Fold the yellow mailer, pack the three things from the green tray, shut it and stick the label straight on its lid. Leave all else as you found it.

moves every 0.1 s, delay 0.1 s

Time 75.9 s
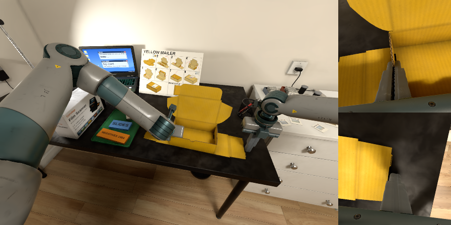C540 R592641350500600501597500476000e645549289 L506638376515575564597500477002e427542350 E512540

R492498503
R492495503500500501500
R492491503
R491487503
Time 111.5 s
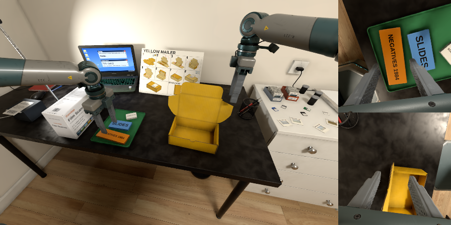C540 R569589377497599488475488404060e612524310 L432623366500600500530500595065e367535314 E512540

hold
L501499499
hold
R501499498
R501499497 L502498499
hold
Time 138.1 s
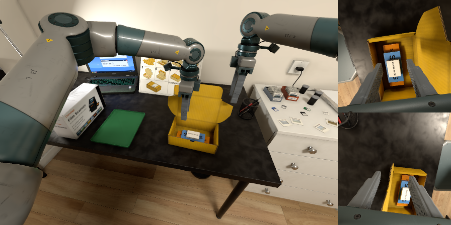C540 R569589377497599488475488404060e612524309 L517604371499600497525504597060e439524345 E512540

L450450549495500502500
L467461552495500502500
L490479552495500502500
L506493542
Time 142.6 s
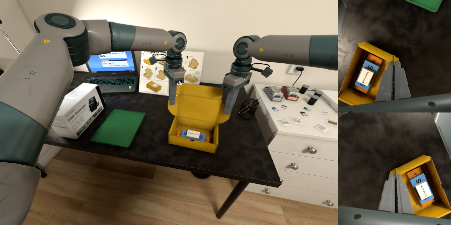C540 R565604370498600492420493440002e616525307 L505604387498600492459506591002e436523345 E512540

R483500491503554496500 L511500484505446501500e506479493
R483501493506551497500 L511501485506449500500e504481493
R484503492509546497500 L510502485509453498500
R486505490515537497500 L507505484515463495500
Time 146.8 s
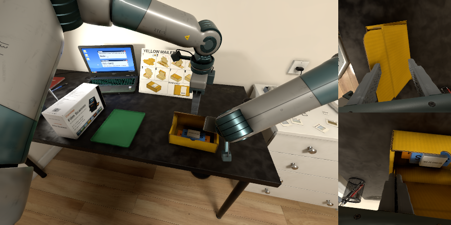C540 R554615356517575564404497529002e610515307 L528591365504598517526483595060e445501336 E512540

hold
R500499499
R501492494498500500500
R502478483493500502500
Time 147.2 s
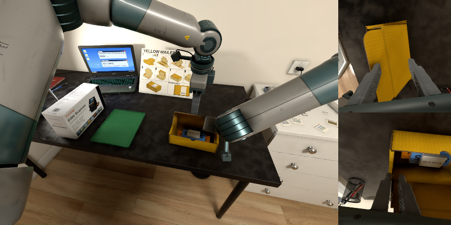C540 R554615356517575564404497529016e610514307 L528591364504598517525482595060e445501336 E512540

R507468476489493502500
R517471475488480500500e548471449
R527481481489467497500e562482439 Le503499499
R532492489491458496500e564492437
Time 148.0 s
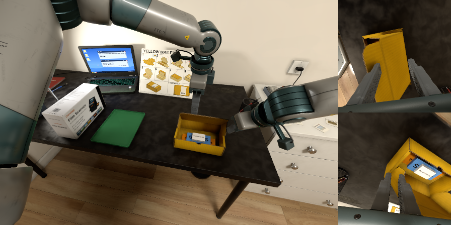C540 R565608349490586550404504474016e634505282 L528591365504598517525482595060e445500335 E512540

R502507510495464496540e502500498
R500507511496465497540e510520504
R500509512496465496532e520541508
R501510512495464496500e524555511
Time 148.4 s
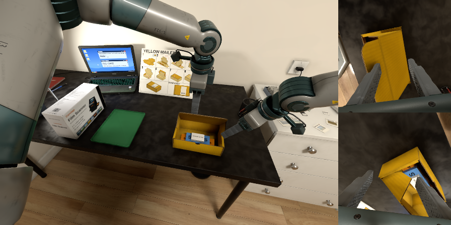C540 R566611353475590536424505435096e637507279 L528591365504598517525482595060e446500335 E512540

R500511511494462496500e522564516
R500512509493459496500e512561522
R497513509494459496500
R491517510495467497500
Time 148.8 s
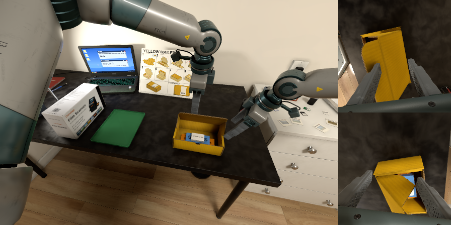C540 R566614356469593520451503413096e642520283 L528591365504598517525482595060e445500335 E512540

R484519510497478498500 L498502498
R480521509499488499500 L498508493502500499500
R480521507 L497517486504500499500
R485521504 L495528478507500498500
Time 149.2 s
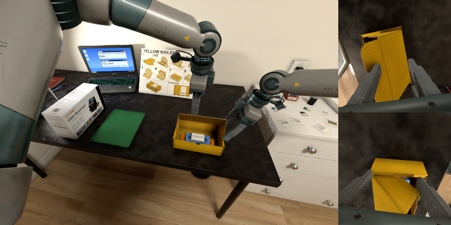C540 R562621359467594509474500403096e638531292 L528593363505598518525481595060e445500335 E512540

R491520502 L493538472509500498500
R496521500 L491546471509500498500
R498523498 L492552473509500497500
R498524499 L493554479508500498500
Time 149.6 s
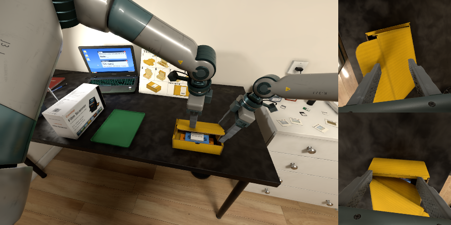C540 R560624361467594509475500403096e636533295 L527603357507596527524472593060e446500335 E512540

R497522500 L495552485506500498500e518518509
L496545491505500498500e518519509
L497539495503500499500e516520509
L498534499502500499500e513520509
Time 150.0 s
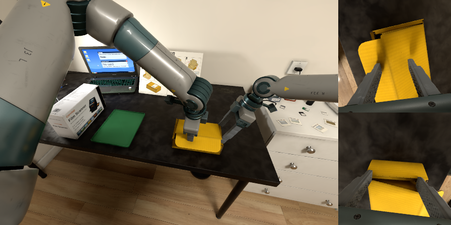C540 R561625361466594506476498403096e636535296 L525617353509594534524465591059e451504338 E512540

L499526505502500499500
L500519509
L500519510498500501500
L499519509491500503500
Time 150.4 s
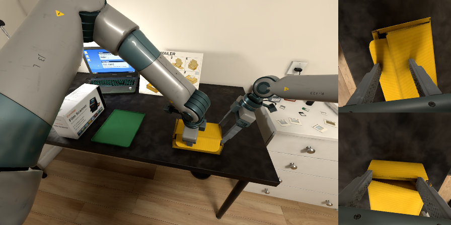C540 R561625362466594506476498403096e636535297 L526623353510592538523461589061e454507341 E512540

L498519506485500505500
L497519501485500505500
L496519498488500504540
L496520497492500503540
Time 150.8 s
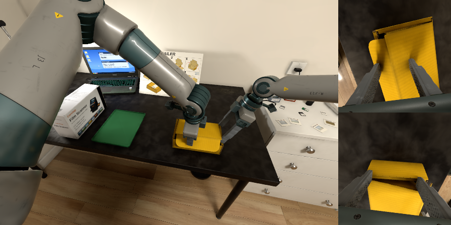C540 R561625362466594506476498403096e636535298 L526623354508595530524468592064e453508342 E512540

L497518500494500502531
R495520501502501498500
hold
hold
hold
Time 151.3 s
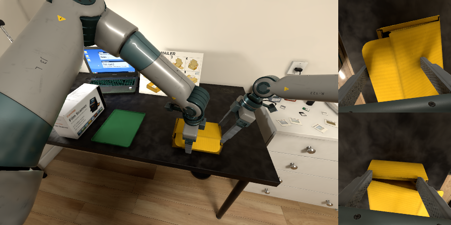C540 R561625362466594507476498403096e636535297 L525625353508595529524470592110e453510342 E512540

L500508505493500503500e503507503
L501508510e501509504
L501510513499500501500e501512505
L501512514507500499492e501517507
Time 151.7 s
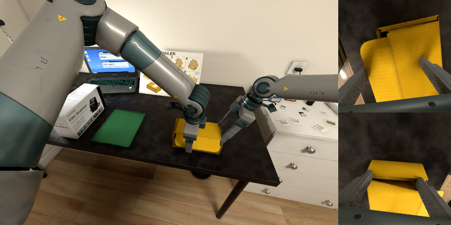C540 R561625362466594507476498403096e636535297 L526625354507596527524472593111e453510342 E512540

L501511515514500497500e504516507
L502509514516500496488e508514505
R496520500 L502505512515499496500
L502500511511499497490
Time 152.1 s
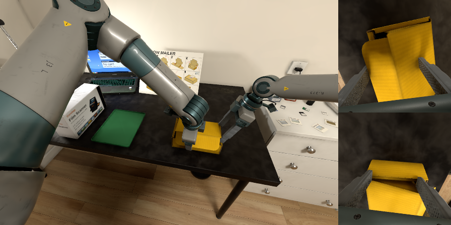C540 R561625362466594507475498403096e636535297 L527626357512589543523455586101e454512343 E512540

L502493511505499499500
L501487510498499501490
L501480511491500503500
L502477511486500504490e490478491
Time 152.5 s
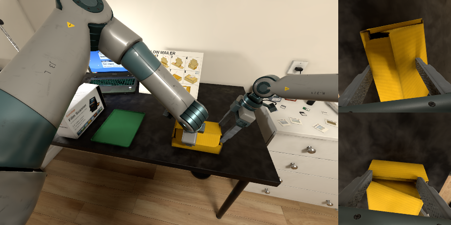C540 R561624361466594508476499403095e636534296 L527624359513586550522448583089e455513342 E512540

L504476513491500502500
L506481515500500500490
L506488517515500496500
L505494517527500493500
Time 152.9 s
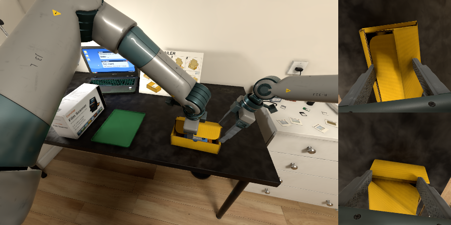C540 R561625362466593511475502403097e637534295 L528618363511588546523453585075e453507340 E512540

L504496516533500491489
L504497513530500490500
L503497507517500493482e509521508
L501498500497500499500e487510506
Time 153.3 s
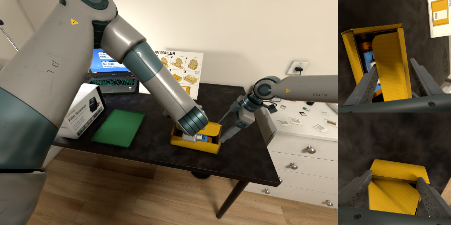C540 R560625362466593511474502403097e637534295 L528617367517569571518427566050e459512342 E512540

L498501492479500506500e475495501
L496500487467500509500
L495498483461500510490
L494495478459500510500
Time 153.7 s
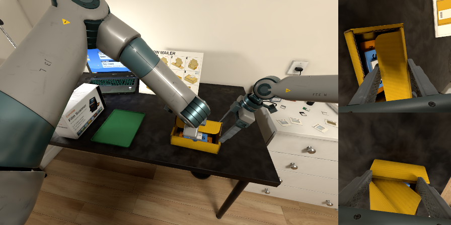C540 R560625362466593511475502403097e637534295 L528616365512583554521444580057e452510341 E512540

L494492474459500510513
L496487473460501509500
L498481477465501508535
L497481480470501507500
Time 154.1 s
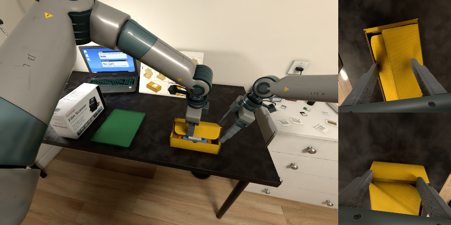C540 R560625361465593507476498403095e636535296 L526614359504598522524478594084e448509341 E512540

L497484484477501505500
L498489489
hold
hold
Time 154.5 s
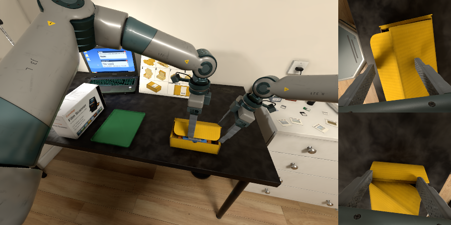C540 R560625361465593507476498403095e636535295 L526609354499600498526502597086e447513342 E512540

L499500500499500500497
hold
hold
hold
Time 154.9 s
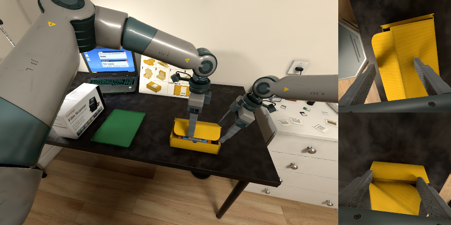C540 R560625361465593507476498403095e636535296 L526609353499600497526503597083e447514343 E512540

hold
hold
hold
hold
L498500501
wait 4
R499507497e496494502 L500500498500499500500
R499497496 L501500496500497500500
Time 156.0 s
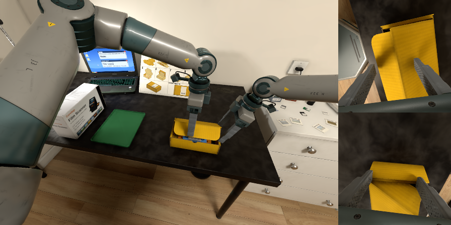C540 R560625361465593507476498403095e636535296 L525609354499600497526503597083e447514343 E512540

R501494494502498497500 L502500494
R503493491502495498500 L503499492500496500500
R504493492502494499500 L503498490500496500500
R502496494 L503499490500496500500
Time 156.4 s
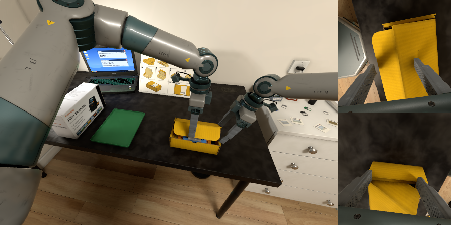C540 R561623358466594507479500402096e637532293 L526608351499600497522504598083e448513341 E512540

R501504497 L502504493
R500512499 L501510497502499500500
R500516500 L501514505508499498500e505497499
R499517500 L501514510515500497487
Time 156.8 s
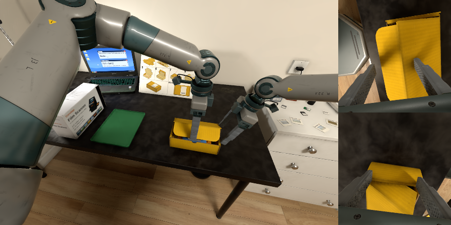C540 R561625358466594507481500402095e637533293 L527611350499600499520502598083e449513341 E512540

R500514499 L502509512520500495500
L502505511523500495477
L502503511526500494500
L501503510530500494495
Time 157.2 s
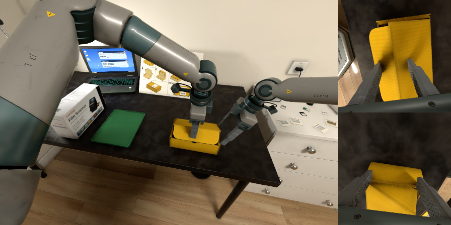C540 R561626359465593507481500402095e638535294 L528613354503598518519482596056e450508340 E512540

L501504509534500493500
L501506508537500492493
L501509504535501492500
L502512500530501492492
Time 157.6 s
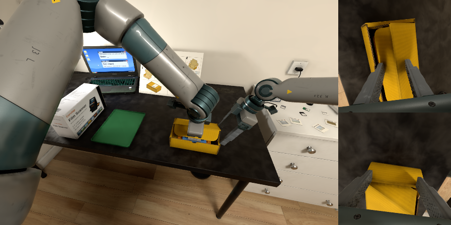C540 R561626359464593507481500402095e638535295 L528615357509583555517444581045e461502336 E512540

L502514497524501493500
L502515495516501495497e532526505
L500513493498500500500e507508502
L498510490479500505500e480489499
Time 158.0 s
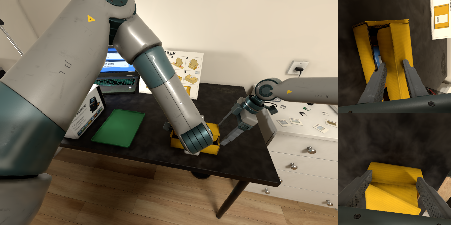C540 R561626359464593507481500402095e638535294 L528619356513570570514428568036e471509337 E512540

L497505487464500508500e460481499
L497502485458500508510e449495507
L498503484462500506500e456508512
L501505486471500503510
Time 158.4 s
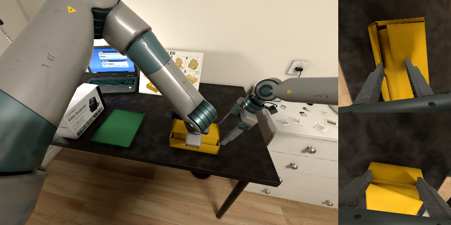C540 R561626359464593507481500402095e638535294 L526621352506589545518455587046e462505337 E512540

L501512488482500501500
L501516491
L500520494
L499520497
